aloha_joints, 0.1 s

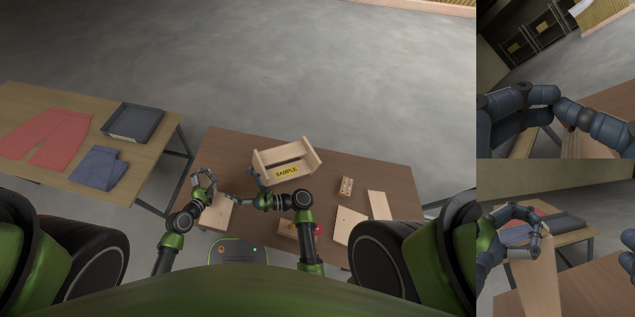R joints 2 -29 121 86 -95 5, 352 -6 376, 60 80 -8, 80 -60 1, 118, tips 0 -68 146, 12 67 147, -12 67 147. L joints -10 -41 127 48 -31 5, 421 137 352, 100 -3 -1, -3 -78 -62, 0, tips 0 6 129, 12 -5 129, -12 -8 131. Torso joints 824. Base. Head 0 60. Camera 97 0 1013, 50 0 -87, 0 -100 0
[-0.183, -0.714, 2.217, 0.832, -0.541, 0.088, 0.00, 0.000, 0.006, 0.129, 0.012, -0.005, 0.129, -0.012, -0.008, 0.131, 0.027, -0.506, 2.113, 1.509, -1.655, 0.079, 0.94, 0.000, -0.068, 0.146, 0.012, 0.067, 0.147, -0.012, 0.067, 0.147, 0.824, 0.000, 0.000, 0.000, 0.000, 1.050]

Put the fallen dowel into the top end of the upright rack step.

[-0.187, -0.711, 2.203, 0.841, -0.532, 0.078, 0.00, 0.000, 0.005, 0.128, 0.012, -0.004, 0.129, -0.012, -0.003, 0.127, 0.027, -0.506, 2.113, 1.509, -1.655, 0.079, 0.94, 0.000, -0.068, 0.146, 0.012, 0.067, 0.147, -0.012, 0.067, 0.147, 0.824, 0.000, 0.000, 0.001, -0.002, 1.051]
